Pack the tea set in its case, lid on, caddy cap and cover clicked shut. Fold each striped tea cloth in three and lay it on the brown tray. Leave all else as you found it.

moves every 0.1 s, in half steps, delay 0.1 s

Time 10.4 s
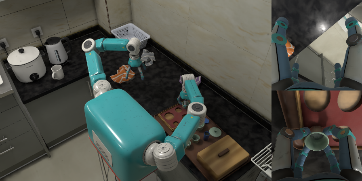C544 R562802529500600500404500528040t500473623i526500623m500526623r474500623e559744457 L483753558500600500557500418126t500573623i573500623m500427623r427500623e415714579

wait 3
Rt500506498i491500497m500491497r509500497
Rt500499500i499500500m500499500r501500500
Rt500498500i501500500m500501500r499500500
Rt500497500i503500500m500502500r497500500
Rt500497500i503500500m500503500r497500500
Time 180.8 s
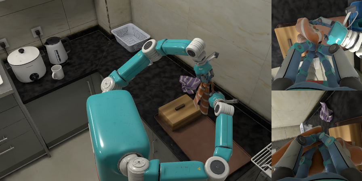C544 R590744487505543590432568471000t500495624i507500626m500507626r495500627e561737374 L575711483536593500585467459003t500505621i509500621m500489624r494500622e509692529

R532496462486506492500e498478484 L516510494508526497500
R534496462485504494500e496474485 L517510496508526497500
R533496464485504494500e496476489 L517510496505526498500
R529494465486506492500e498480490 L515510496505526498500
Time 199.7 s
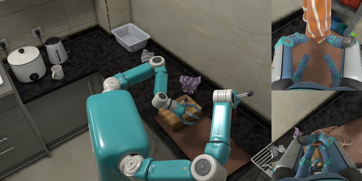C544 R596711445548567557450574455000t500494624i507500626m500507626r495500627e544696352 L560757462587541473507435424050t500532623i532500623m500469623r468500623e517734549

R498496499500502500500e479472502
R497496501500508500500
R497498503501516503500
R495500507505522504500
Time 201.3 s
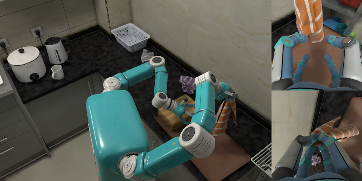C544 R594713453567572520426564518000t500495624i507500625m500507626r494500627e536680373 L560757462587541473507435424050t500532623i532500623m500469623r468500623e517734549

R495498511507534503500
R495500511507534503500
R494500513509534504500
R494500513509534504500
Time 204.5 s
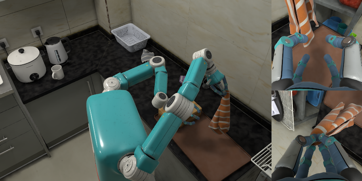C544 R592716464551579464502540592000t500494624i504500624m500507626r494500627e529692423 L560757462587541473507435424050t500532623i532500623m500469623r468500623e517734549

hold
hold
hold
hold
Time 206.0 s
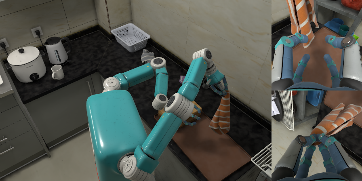C544 R592716464551579464502540592000t500494624i504500624m500507626r494500627e529692423 L562758461590538478509435424048t500531623i531500623m500469623r469500623e518735546

L521506481499474487500e525496437
L522506479500472485500e524480425
L522506479500472485500e520478424
L524506480500472485500e517484422
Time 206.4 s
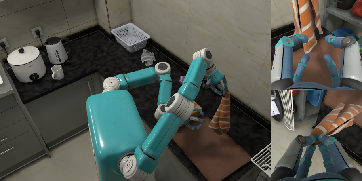C544 R592716464551579464502540592000t500494624i504500624m500507626r494500627e529692423 L567759457596529496517433427048t500531623i531500623m500470623r469500623e523734533

L526506481499472487500e511480424
L528506482499476487500e506480431
L532504486500484489500e503484449
L537506490500492496500e500482465
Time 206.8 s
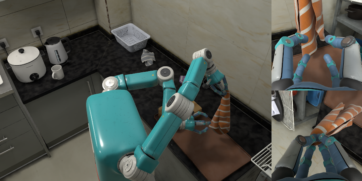C544 R592716464551579464503540592000t500494624i504500624m500507626r494500627e529691423 L573761454597518514523431431048t500531623i531500623m500470623r469500623e526730517

L535504496498496499500e498476475
L529498498e496474483
L521498496e497482488
L514500497e498486490
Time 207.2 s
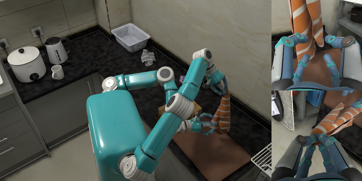C544 R592716464551579464502540592000t500494624i504500624m500507626r494500627e529692423 L581762453597517517524430433048t500531623i531500623m500470623r469500623e525725511

L507500499
hold
hold
hold
L504498500e498492499
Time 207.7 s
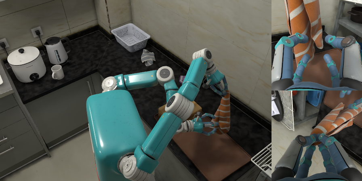C544 R592716464551579464502540592000t500494624i504500624m500507626r494500627e529692423 L583762453597518517524430433048t500531623i531500623m500470623r469500623e525723510

L511498500e497486492
L517496501e497486492
L521496498e498490490
L523498497e498492490
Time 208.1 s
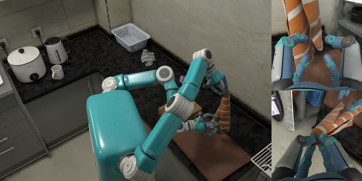C544 R592716464551579464502540592000t500494624i504500624m500507626r494500627e529692423 L585762453597518517524430433048t500531623i531500623m500470623r469500623e524721508

L523500497e497492486
L524498495e497494486
L521498492e497494481
L516498494e497494486
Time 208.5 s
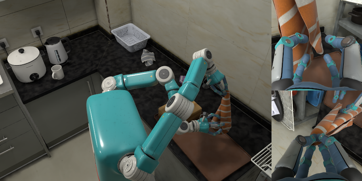C544 R592716464551579464502540592000t500494624i504500624m500507626r494500627e529692423 L591763452597518517524430433048t500531623i531500623m500470623r469500623e524720506

L512496497e497492488
hold
hold
L498496499
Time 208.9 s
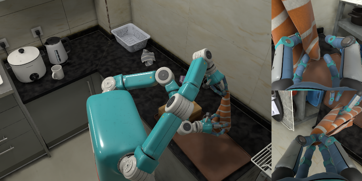C544 R592716464551579464502540592000t500494624i504500624m500507626r494500627e529692423 L594763451597518517524430433048t500531623i531500623m500470623r469500623e523718503

hold
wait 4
L497498501t500497500i497500500m500504500r504500500
Lt500495500i495500500m500505500r505500500
L498498504t500495500i495500500m500505500r505500500
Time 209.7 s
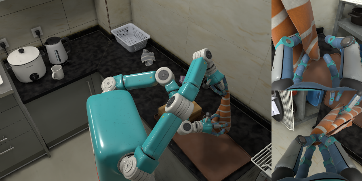C544 R592716464551579464502540592000t500494624i504500624m500507626r494500627e529692423 L594763451597518517524430433045t500529623i530500623m500471623r471500623e523718503

L498498504t500495500i495500500m500506500r505500500
L498496504t500495500i495500500m500506500r505500500
L498496504t500495500i495500500m500506500r505500500
Lt500495500i495500500m500506500r505500500
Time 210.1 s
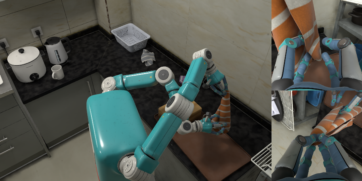C544 R592716464551579464502540592000t500494624i504500624m500507626r494500627e529692423 L594763452597518517524430433032t500523623i524500623m500477623r476500623e523718504

L498498504t500495500i495500500m500506500r505500500
L498498504t500495500i495500500m500506500r506500500
L498498504t500495500i495500500m500506500r506500500
Lt500495500i495500500m500506500r506500500
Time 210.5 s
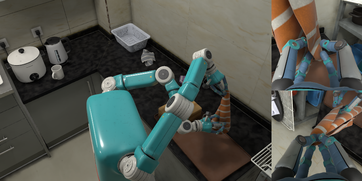C544 R592716464551579464502540592000t500494624i504500624m500507626r494500627e529692423 L594763453597518517524430433020t500517623i519500623m500484624r482500624e523718504

L498496504t500495500i495500500m500506500r506500500
L498496504t500495500i494500500m500506500r506500500
Lt500495500i494500500m500507500r506500500
L497498501t500495500i494500499m500507499r506500499
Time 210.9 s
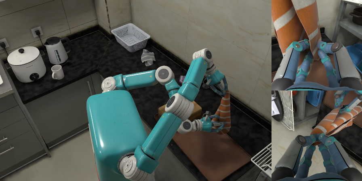C544 R592716464551579464502540592000t500494624i504500624m500507626r494500627e529692423 L594763454597518517524430433007t500511623i513500624m500490624r488500624e523718505

Lt500495500i494500499m500508501r507500499
Lt500495500i494500500m500509501r508500499
Lt500494499m500510499r509500500
Lt500495499i492500500m500507498r511500500
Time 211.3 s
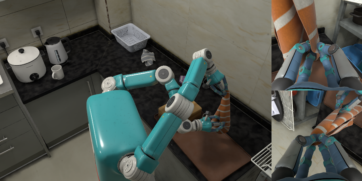C544 R592716464551579464502540592000t500494624i504500624m500507626r494500627e529692423 L594763454597518517524430433002t500508625i510500625m500493628r490500626e523718505

Lt500495497i490500499m500509496r513500497
Lt500481488i474500482m500532481r531500481
Lt500469475i459500460m500548458r548500458
Lt500463465i455500441m500554437r553500437
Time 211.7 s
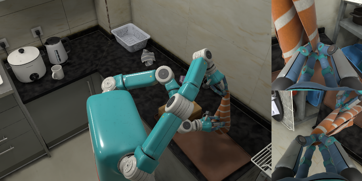C544 R592716464551579464502540592000t500494624i504500624m500507626r494500627e529692423 L594763454597518517524430433000t500507625i507500626m500494627r492500628e523718505

Li457500445r553500438
Li459500448
hold
Li459500449
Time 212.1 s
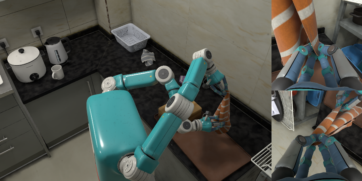C544 R592716464551579464502540592000t500494624i504500624m500507626r494500627e529692423 L594763454597518517524430433000t500507624i504500623m500495627r492500628e523718505

hold
hold
Lm500553438
hold
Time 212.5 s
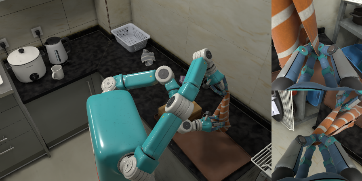C544 R592716464551579464502540592000t500494624i504500624m500507626r494500627e529692423 L594763454597518517524430433000t500507624i504500623m500495627r492500628e523718505

Li460500450
hold
hold
hold
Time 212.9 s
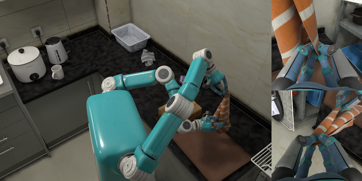C544 R592716464551579464502540592000t500494624i504500624m500507626r494500627e529692423 L594763454597518517524430433000t500507624i504500623m500495628r492500628e523718505

hold
hold
hold
hold
hold
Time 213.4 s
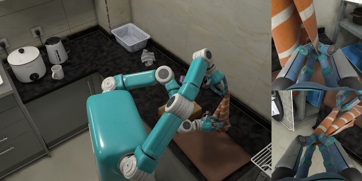C544 R592716464551579464502540592000t500494624i504500624m500507626r494500627e529692423 L594763454597518517524430433000t500507624i504500623m500495627r492500628e523718505

hold
hold
hold
hold
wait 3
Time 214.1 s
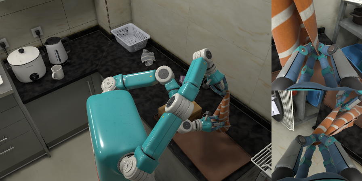C544 R592716464551579464502540592000t500494624i504500624m500507626r494500627e529692423 L594763454597518517524430433000t500507624i504500623m500495627r492500628e523718505

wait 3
R498494495505504498500 L494494499
R500490489509506495500e501476478 L489490500502502501500
R501486483513508490500e500466465 L483486499501502503500
R501484478516512488500 L478484499
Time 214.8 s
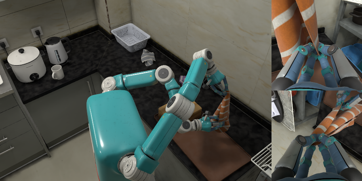C544 R592716463551579466505537593000t500494624i504500624m500507626r494500627e529690421 L593762454597518516524431432000t500507624i504500623m500495627r492500628e523717505

R504484471521514487500 L474482500501502503500
R506480467524516484500 L471476501500504504500
R502480466527516483500 L469474502500504504500
R499484467528516486500 L469476502502504505500
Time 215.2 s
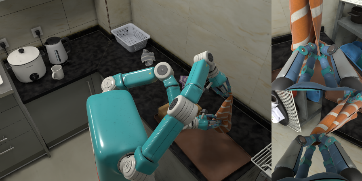C544 R594713457556578472518522596000t500494624i504500624m500507626r494500627e530682409 L588759454597521515525431432000t500507624i504500623m500495627r492500628e522713508

R499488467527516488500 L471478501501504507500
R501490468529516489500 L473478501500504509500
R500490470529516489500e494478445 L471480501500506509500
R498492471531516489500e490480448 L471480501503506508500
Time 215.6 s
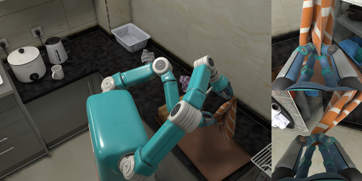C544 R594710450561577481531499595000t500494624i504500624m500507626r494500627e530677396 L581755454596526512526433430000t500507624i504500623m500495627r492500628e520707512

R496496470530516491500 L473480501503506508500
R496498470529516493500m500454443 L475482502502506510500
R497498472531516494500 L475482502502508510500
R497500472531516494500 L475482502502508510500
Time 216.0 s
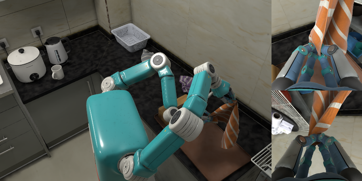C544 R594710444565576491541476588000t500494624i504500624m500507626r494500627e528673384 L576751454594532508527437428000t500507624i504500623m500495627r492500628e518703515

R495502472532514497500r550500440 L475482502501508512500i460500451
R492504473531514498500 L478484501503508512500
R493504475531516498500 L479486502504508511500
R493506475533516499500 L477486503504508511500
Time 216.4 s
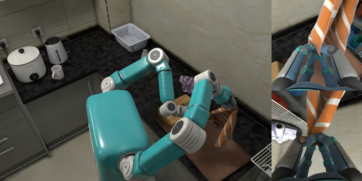C544 R593711439567574502549454574000t500494624i504500623m500507626r494500627e528673372 L571748455592540503528440425000t500507624i504500623m500495627r492500628e515699520

R492508474532514501500e491502450 L477486503503508512500
R492508474531514503500 L479486504503508512500
R490508478531514503500 L481488505503510512500
R490512478531514505500 L483488504503510512500e485484520
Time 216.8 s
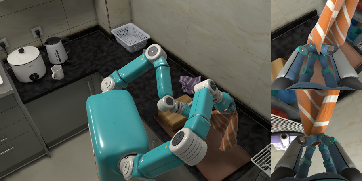C544 R591713434567573512557439555000t500494624i504500623m500507626r493500627e526674362 L566746455588547498528445421000t500507624i504500623m500495627r492500628e513696524

R490512478532512507500 L481488503505510513500
R488512477532512507500 L479488502505510513500
R487512479531514509500 L481490503505512513500
R488514482530514511500 L483490504505512513500
